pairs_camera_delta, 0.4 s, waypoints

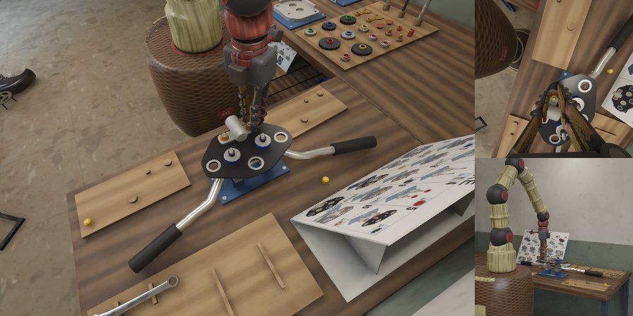R 34 -96 592, 7 57 82, 79 47 -39, 18. Camera 1422, -7 -57 -82

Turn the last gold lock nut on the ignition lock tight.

position x=-3 y=+0 z=+1 rotation rx=-1.6 ry=-14.6 rz=-20.8
